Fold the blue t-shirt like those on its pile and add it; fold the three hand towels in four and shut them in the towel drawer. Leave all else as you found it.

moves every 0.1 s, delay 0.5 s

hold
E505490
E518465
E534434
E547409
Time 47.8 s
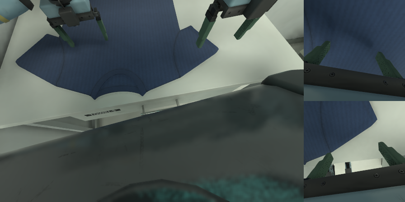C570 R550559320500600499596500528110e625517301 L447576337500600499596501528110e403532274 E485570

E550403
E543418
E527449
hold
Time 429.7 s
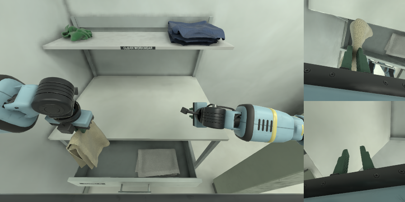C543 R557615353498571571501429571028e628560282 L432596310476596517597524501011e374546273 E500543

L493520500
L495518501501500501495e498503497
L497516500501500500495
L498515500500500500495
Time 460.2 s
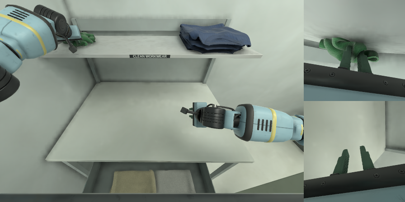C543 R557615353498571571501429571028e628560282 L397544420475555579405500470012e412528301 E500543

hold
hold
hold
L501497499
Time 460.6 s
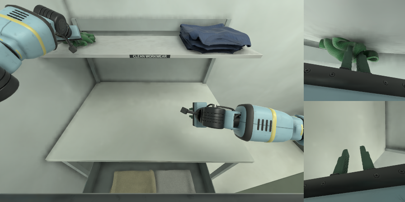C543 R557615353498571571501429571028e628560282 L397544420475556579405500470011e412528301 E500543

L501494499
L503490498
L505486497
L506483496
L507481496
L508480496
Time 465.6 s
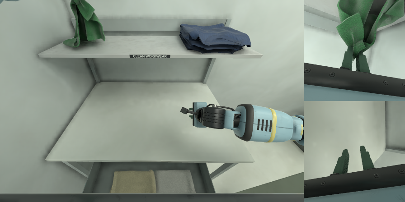C543 R557615353498571571501429571028e629560281 L427498409482553583402500478010e426506296 E500543

hold
hold
hold
L501499499
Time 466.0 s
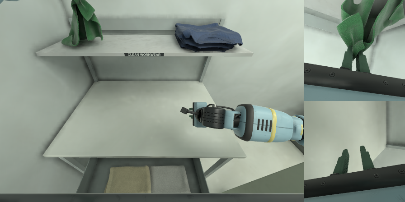C542 R556615353497571571501429571028e628560282 L427497409481553583402500478010e426506297 E500543

hold
hold
hold
hold
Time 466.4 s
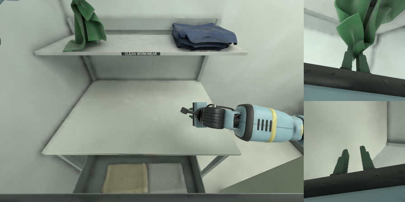C543 R557615353498571571501429571028e628560282 L427498409481553583402500478010e426506296 E500543

hold
hold
hold
hold
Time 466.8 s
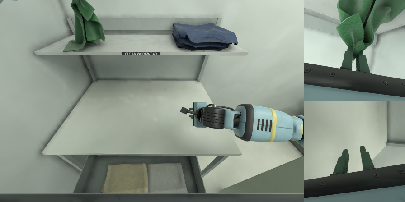C543 R557615353498571571501429571028e627560282 L427498408481553583402500478010e425506297 E500543

hold
R500499500500500501500 L501499499
R500497500500500502500 L503497499
R499496499501501503500 L504495498500501500500
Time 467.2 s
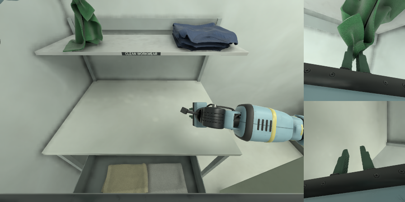C543 R557615353498571571501429571028e628560282 L427498409481553583402500478010e425506297 E500543

R499495499501501504500 L505494498
R499495499501501504500 L504494497500501500500
R499493499501501505503 L506494497501501500500
R498492499501501506500 L507492497501502500500
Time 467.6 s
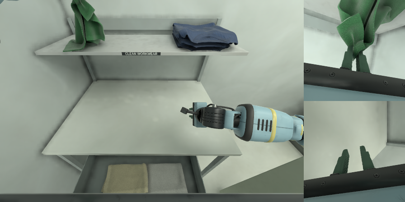C543 R557615353497571571501429571028e628560282 L427497408481553583402500478010e426506296 E500543

R498492499501501506500 L507491496
R498492499501501507500 L508490495
R498490499501501508500 L510490495500502500500
R498489499502501508500 L511489494
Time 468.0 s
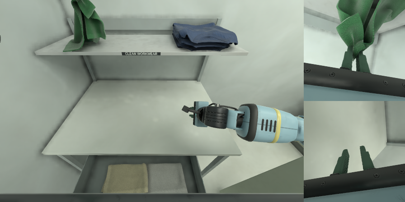C543 R556613352494570572507429570028e630560280 L429495407482553583402500479010e426504296 E500543

R497489498502501508500 L510490494501502500500
R497488498502501509503 L510489494501502500500
R496487499502502510500 L510488493500502500500
R496486499502502510500 L513488492500503501500
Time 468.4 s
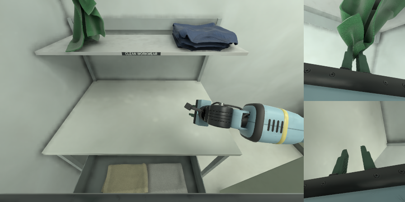C543 R555610352489568573514429569031e631560278 L432492406484553583402500481010e428503295 E500543

R497487498502502510500 L514489492501503501500
R496486498502502511500 L513490491501502500500
R495485498502501511504 L513490491501502500500
R495484498502502512500 L514491491501503500500
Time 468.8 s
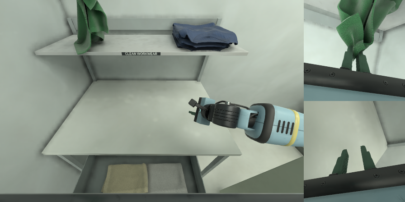C543 R554604351481564575526430566034e634559275 L437486403486552584401500484010e430500294 E500543

R495484498502502512500 L515492490500503500500
R494484498502502512500 L514493489500502500500
R495483498502502512500 L515495489501502500500
R495483498502502512500 L514497489501503500500
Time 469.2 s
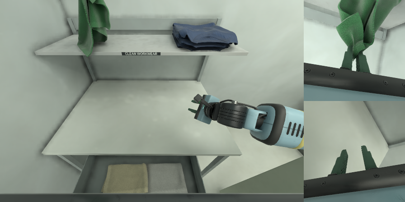C543 R552597351473558577540434563038e636559271 L443481399489551585401500487010e430498292 E500543

R494483498503502512504 L515498488500503500500
R494483498503502512500e502499497 L516499488500503500500e494496496
R495483498502502512503 L516500488500503500500
R494483498502502511500 L515500487501503500500
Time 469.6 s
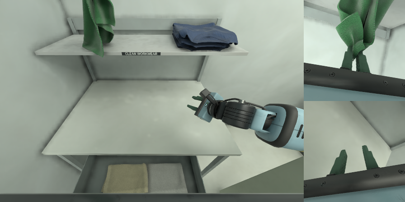C543 R550590350466550580554441560038e638560269 L450478395492550586400500490010e428497291 E500543

R493484498502502511500 L515499487
R493483498502502511500 L515499487500502500500
R493483498502502511500 L515500487500503500500
R492484498503501511500 L515500486500503500500
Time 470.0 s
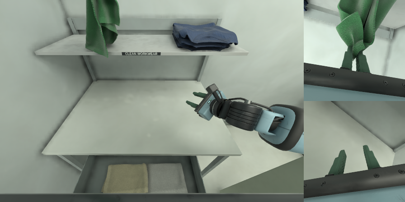C543 R548582349460540582566450556043e639560267 L456477390495550587400500494010e425495290 E500543

R492484498503501511503 L514500487501502500500
R493484497502502510500 L514500487501502500500
R493485498502502510503 L514500487500503500500
R493486498502502510500 L513500487
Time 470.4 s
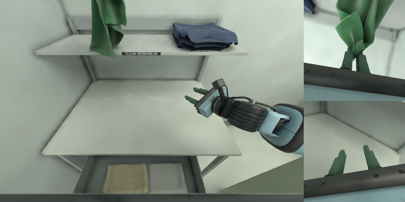C543 R545576348457532584574459553043e639561267 L463477385497549587400500497010e423495289 E500543

R493486498502502509500 L513501487500502500500
R493487498502501508500 L512500488
R493487498501501508500 L511499489501502500500
R493488498501501508500 L511500489
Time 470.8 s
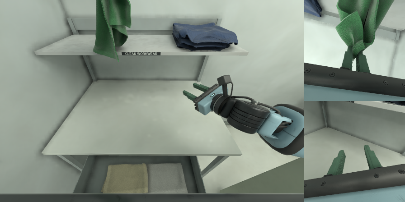C543 R542568347455522586582471550046e638564268 L469477379500548588400500500010e422495288 E500543

R494489499502501507503 L510500489500502500500e499494495
R495490499502501507500 L509500490e500495496
R495490498501501506500 L508499490500502500500
R495493499501501505500 L508501492
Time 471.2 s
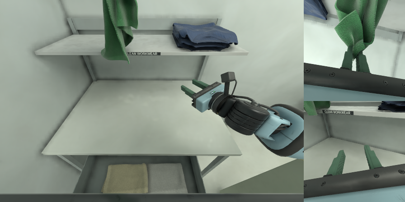C543 R539562346455513588587483547047e635568270 L475477373503548588400500503010e421494287 E500543

R495492500501501505500 L507499493501501500500
R496494499501501504500e496501504 L507500494
R497494499501501504500 L505500494500501500500
R498495499 L504500495
